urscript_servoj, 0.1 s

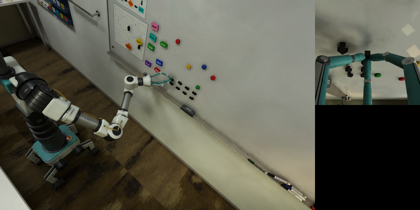R joints 40 49 -38 99 -35 -71 111, 759 -509 1028, 77 -64 6, -32 -31 90, 5, tips 0 -12 199, 9 7 199, -4 2 196. Torso joints 253. Base. Camera -44 -821 1819, 56 24 -79, 60 -78 19
servoj([0.6948, 0.8527, -0.6687, 1.7196, -0.6054, -1.2337, 1.9286])
rq_move(247)
set_thumb([0.000, -0.012, 0.199])
set_index([0.009, 0.007, 0.199])
set_middle([-0.004, 0.002, 0.196])
set_torso([0.253])
set_base([0.000, 0.000, 0.0000])

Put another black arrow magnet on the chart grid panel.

servoj([0.6878, 0.8566, -0.6654, 1.7306, -0.6026, -1.2388, 1.9264])
rq_move(249)
set_thumb([0.000, -0.009, 0.198])
set_index([0.009, 0.002, 0.198])
set_middle([-0.007, 0.004, 0.198])
set_base([0.000, 0.000, -0.0001])
